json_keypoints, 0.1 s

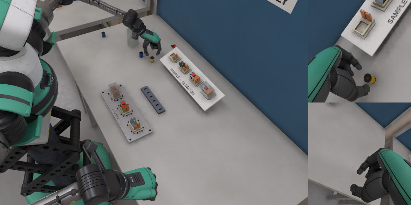R 378 -410 182, 0 0 -100, 96 26 0, 14, tips 15 26 124, 15 67 126, 7 44 74, -10 40 66, -21 39 59. L 545 324 53, 0 0 -100, -100 9 0, 22, tips 15 -21 125, 15 -73 126, 7 -43 74, -10 -40 66, -22 -39 59. Base. Camera 361 -641 846, 13 62 -77, 98 -18 2
{"right": {"points": [378.4, -409.9, 302.0, 362.0, -414.1, 182.0, 394.9, -405.1, 182.0], "thumb": [15.3, 26.4, 124.1], "index": [14.9, 67.3, 125.6], "middle": [6.6, 43.6, 74.4], "ring": [-9.9, 39.9, 66.0], "little": [-21.0, 39.0, 59.4]}, "left": {"points": [545.6, 324.0, 172.8, 524.4, 325.9, 52.8, 566.2, 322.0, 52.7], "thumb": [14.8, -20.8, 124.6], "index": [15.2, -72.5, 125.5], "middle": [6.6, -43.1, 73.8], "ring": [-10.0, -40.4, 65.9], "little": [-21.6, -38.6, 59.3]}, "base": [0.0, 0.0, 0.000]}

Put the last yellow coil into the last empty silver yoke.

{"right": {"points": [378.0, -410.2, 302.1, 361.8, -414.3, 182.1, 394.2, -405.5, 182.2], "thumb": [15.5, 26.2, 124.1], "index": [14.8, 67.0, 125.5], "middle": [5.7, 43.5, 73.7], "ring": [-10.0, 40.4, 65.4], "little": [-20.6, 39.0, 59.5]}, "left": {"points": [543.9, 323.2, 167.5, 523.3, 325.4, 47.5, 565.0, 321.6, 47.6], "thumb": [14.9, -20.6, 124.6], "index": [15.1, -72.6, 125.5], "middle": [6.5, -43.1, 73.9], "ring": [-10.0, -40.4, 66.1], "little": [-21.4, -38.6, 59.3]}}
